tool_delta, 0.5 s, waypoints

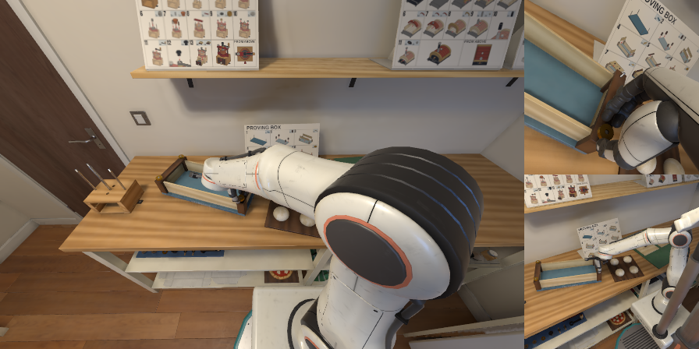R -95 599 488, 1 100 -1, 33 0 94, 30, tips 21 41 177, 33 92 178, 9 92 178, -14 57 94, -31 56 85. Base. Head 0 44. Camera 1615, 0 69 72, 100 0 0

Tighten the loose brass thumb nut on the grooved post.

R499500507499501456491t500504500i500495500m500495500r500500500l500500500 B500500500
